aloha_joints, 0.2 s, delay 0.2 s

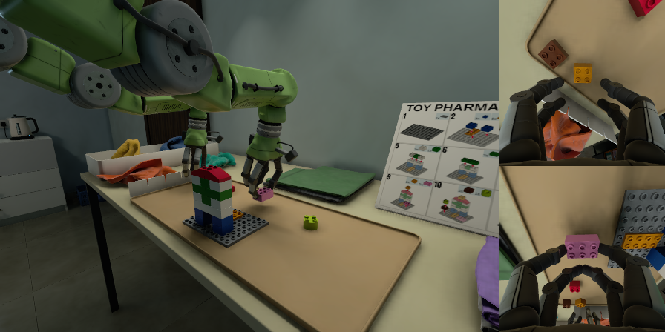R joints -16 4 51 35 160 106 -23, 537 -4 818, -2 24 -97, -100 -9 0, 40, tips 18 -27 146, 18 29 146, -18 5 145, -18 -4 145. L joints 9 -1 53 41 35 -121 78, 510 293 817, -10 10 -99, -70 -72 0, 54, tips 18 35 147, 18 -35 146, -18 -35 147, -18 34 147. Torso joints 741. Base. Camera 118 -455 1031, 63 74 -24, 75 -66 -3
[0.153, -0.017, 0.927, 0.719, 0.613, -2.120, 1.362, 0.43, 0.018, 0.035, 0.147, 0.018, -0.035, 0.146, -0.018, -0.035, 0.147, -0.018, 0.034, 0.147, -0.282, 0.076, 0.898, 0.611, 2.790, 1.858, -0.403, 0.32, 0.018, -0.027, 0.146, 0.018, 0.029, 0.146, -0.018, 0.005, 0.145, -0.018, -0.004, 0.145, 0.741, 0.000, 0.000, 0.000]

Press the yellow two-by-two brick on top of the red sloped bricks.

[0.153, -0.012, 0.913, 0.718, 0.604, -2.105, 1.354, 0.43, 0.018, 0.035, 0.147, 0.018, -0.035, 0.146, -0.018, -0.035, 0.147, -0.018, 0.035, 0.147, -0.308, 0.106, 0.909, 0.536, 2.762, 1.923, -0.727, 0.20, 0.018, 0.007, 0.129, 0.018, -0.021, 0.119, -0.018, -0.035, 0.111, -0.018, 0.036, 0.111, 0.746, 0.000, 0.000, 0.000]
